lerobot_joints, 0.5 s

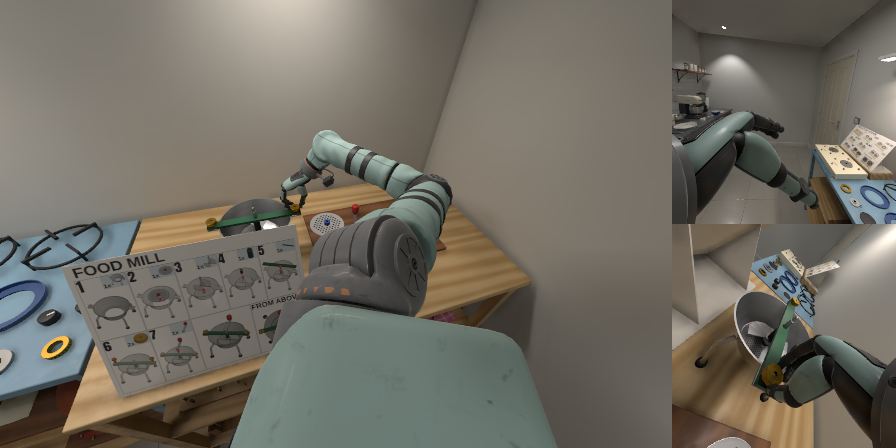R joints -40 63 44 93 122 -78 -25, 226 -622 166, 0 1 -100, 96 26 1, 16, tips 13 24 104, 18 57 106, 4 48 102. L joints 29 122 18 133 -122 70 -72, 388 249 586, 70 -47 -54, -67 -69 -27, 81, tips 13 10 103, 18 -89 104, 3 -89 105. Torso joints 355. Base. Head -80 43. Camera 19 -84 630, 11 -72 -69, -98 -17 3
{"right_j1.pos": -40.3, "right_j2.pos": 62.9, "right_j3.pos": 44.4, "right_j4.pos": 92.9, "right_j5.pos": 122.2, "right_j6.pos": -78.2, "right_j7.pos": -24.6, "right_grip.pos": 20, "right_thumb_x.pos": 13.3, "right_thumb_y.pos": 23.8, "right_thumb_z.pos": 104.2, "right_index_x.pos": 18.4, "right_index_y.pos": 56.6, "right_index_z.pos": 105.6, "right_middle_x.pos": 3.7, "right_middle_y.pos": 48.5, "right_middle_z.pos": 102.0, "left_j1.pos": 28.8, "left_j2.pos": 122.4, "left_j3.pos": 17.7, "left_j4.pos": 133.1, "left_j5.pos": -121.9, "left_j6.pos": 69.7, "left_j7.pos": -71.7, "left_grip.pos": 100, "left_thumb_x.pos": 12.7, "left_thumb_y.pos": 10.3, "left_thumb_z.pos": 103.3, "left_index_x.pos": 17.8, "left_index_y.pos": -89.0, "left_index_z.pos": 104.3, "left_middle_x.pos": 3.4, "left_middle_y.pos": -89.5, "left_middle_z.pos": 105.3, "t1.pos": 354.6, "forward.pos": 0.0, "left.pos": 0.0, "turn_left.pos": 0.0, "pan.pos": -80.0, "tilt.pos": 43.2}

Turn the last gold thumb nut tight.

{"right_j1.pos": -40.2, "right_j2.pos": 63.0, "right_j3.pos": 44.3, "right_j4.pos": 92.9, "right_j5.pos": 122.2, "right_j6.pos": -78.2, "right_j7.pos": -24.6, "right_grip.pos": 45, "right_thumb_x.pos": 14.2, "right_thumb_y.pos": 11.3, "right_thumb_z.pos": 104.4, "right_index_x.pos": 18.5, "right_index_y.pos": 67.5, "right_index_z.pos": 105.6, "right_middle_x.pos": 3.7, "right_middle_y.pos": 62.7, "right_middle_z.pos": 104.0, "left_j1.pos": 28.7, "left_j2.pos": 122.5, "left_j3.pos": 17.8, "left_j4.pos": 133.2, "left_j5.pos": -121.9, "left_j6.pos": 69.7, "left_j7.pos": -71.6, "left_grip.pos": 100, "left_thumb_x.pos": 12.7, "left_thumb_y.pos": 10.2, "left_thumb_z.pos": 103.3, "left_index_x.pos": 17.8, "left_index_y.pos": -89.0, "left_index_z.pos": 104.3, "left_middle_x.pos": 3.4, "left_middle_y.pos": -89.5, "left_middle_z.pos": 105.3, "t1.pos": 354.6, "forward.pos": 0.1, "left.pos": 0.0, "turn_left.pos": 0.0, "pan.pos": -80.0, "tilt.pos": 43.2}
